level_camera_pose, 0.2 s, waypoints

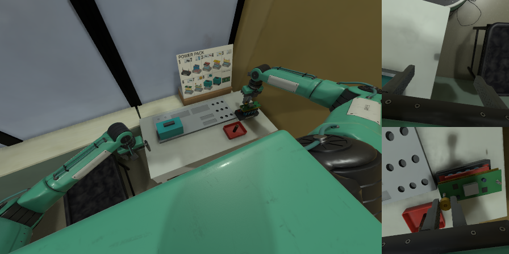R 362 603 599, 0 100 0, 97 0 25, 19. L -284 650 260, 0 100 0, -91 0 -41, 110. Base. Camera 1495, 0 83 55, 100 0 0
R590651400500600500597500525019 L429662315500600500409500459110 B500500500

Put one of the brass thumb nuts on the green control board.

R590652400500600500597500525000
